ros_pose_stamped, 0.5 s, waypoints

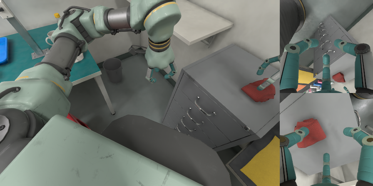R 563 -301 978, -1 1 -100, 8 100 1, 84, tips 0 -51 147, 43 25 147, -43 25 147. L 422 93 983, 17 -8 -98, 79 61 9, 40, tips 0 28 147, 24 -14 147, -24 -14 146. Base. Camera 91 29 1342, 51 23 -83, 41 -91 0
right_pose: {position: {x: 0.5631, y: -0.3006, z: 0.9783}, orientation: {x: -0.038, y: -0.999, z: -0.003, w: 0.003}}
right_gripper: {position: 0.0839}
right_thumb: {thumb_x: 0.0000, thumb_y: -0.0508, thumb_z: 0.1469}
right_index: {index_x: 0.0429, index_y: 0.0248, index_z: 0.1466}
right_middle: {middle_x: -0.0428, middle_y: 0.0250, middle_z: 0.1469}
left_pose: {position: {x: 0.4221, y: 0.0932, z: 0.9832}, orientation: {x: 0.440, y: 0.893, z: 0.004, w: 0.094}}
left_gripper: {position: 0.0400}
left_thumb: {thumb_x: 0.0000, thumb_y: 0.0282, thumb_z: 0.1465}
left_index: {index_x: 0.0244, index_y: -0.0138, index_z: 0.1466}
left_middle: {middle_x: -0.0240, middle_y: -0.0138, middle_z: 0.1465}
base: {forward: 0.0000, left: 0.0000, turn_left: 0.000}

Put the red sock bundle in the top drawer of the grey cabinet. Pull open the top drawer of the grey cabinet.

right_pose: {position: {x: 0.6348, y: -0.3572, z: 0.9370}, orientation: {x: -0.066, y: -0.998, z: -0.001, w: -0.002}}
right_gripper: {position: 0.1356}
right_thumb: {thumb_x: 0.0000, thumb_y: -0.0753, thumb_z: 0.1471}
right_index: {index_x: 0.0659, index_y: 0.0378, index_z: 0.1466}
right_middle: {middle_x: -0.0658, middle_y: 0.0380, middle_z: 0.1469}
left_pose: {position: {x: 0.4300, y: -0.0302, z: 0.9319}, orientation: {x: 0.488, y: 0.859, z: 0.001, w: 0.155}}
left_gripper: {position: 0.0399}
left_thumb: {thumb_x: 0.0000, thumb_y: 0.0285, thumb_z: 0.1465}
left_index: {index_x: 0.0242, index_y: -0.0135, index_z: 0.1465}
left_middle: {middle_x: -0.0241, middle_y: -0.0136, middle_z: 0.1464}
base: {forward: 0.0001, left: 0.0001, turn_left: 0.000}
